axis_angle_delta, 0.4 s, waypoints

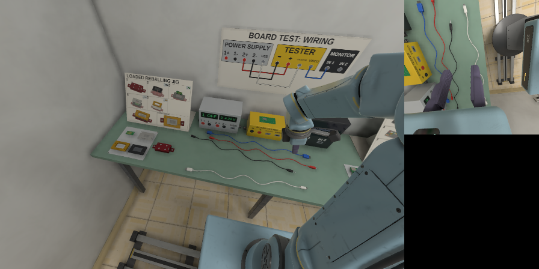R 399 -51 292, 0 -30 -96, -100 0 0, 35. Base. Camera 16 200 748, 64 13 -76, 20 -98 0

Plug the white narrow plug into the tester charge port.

position: 0.0 -7.2 -12.5; rotation: -0.99 -0.02 0.10 12.6; gripper: 2.9
base: 0.0 0.0 0.0
